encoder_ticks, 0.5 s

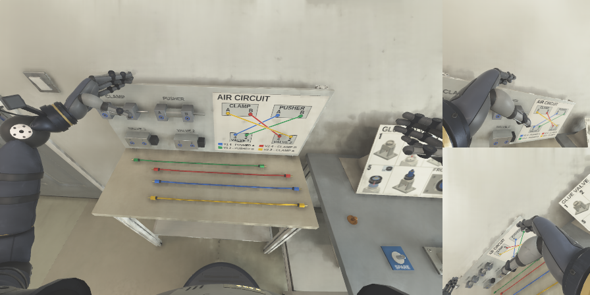R joints -23 33 67 143 -88 65 -103, 359 -348 471, 56 82 -12, 82 -57 -10, 96, tips 15 -12 123, 21 106 124, 4 106 125, -13 107 122, -28 104 102. L joints 9 42 14 115 96 -46 22, 529 260 435, 29 -91 -29, -89 -14 -43, 96, tips 15 12 123, 21 -106 124, 4 -106 125, -13 -107 122, -28 -104 102. Torso joints 845. Base. Camera 127 1 701, 64 1 -77, 2 -100 0
1788,2424,2811,3674,1046,2790,871,96,15,-12,123,21,106,124,4,106,125,-13,107,122,-28,104,102,2156,2526,2211,3352,3137,1525,2302,96,15,12,123,21,-106,124,4,-106,125,-13,-107,122,-28,-104,102,845,0,0,2048

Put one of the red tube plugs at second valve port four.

1791,2434,2814,3674,1046,2791,881,96,15,-12,123,21,106,124,4,106,125,-13,107,122,-28,104,102,2162,2530,2209,3353,3135,1524,2311,96,15,12,123,21,-106,124,4,-106,125,-13,-107,122,-28,-104,102,828,0,0,2048
